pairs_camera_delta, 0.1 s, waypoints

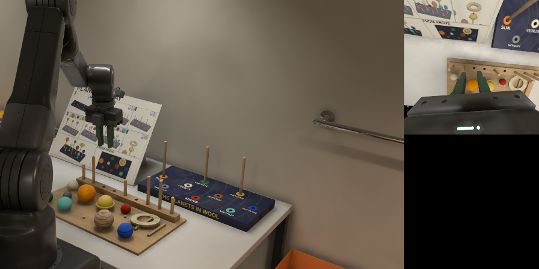R -313 27 1516, -4 91 41, 93 18 -32, 25. Base. Camera 731, 7 -94 -34

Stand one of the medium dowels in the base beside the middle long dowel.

position x=-41 y=+16 z=+6 rotation rx=-0.1 ry=-0.3 rz=+0.0 | base forward=+0 left=+0 turn_left=+0.0
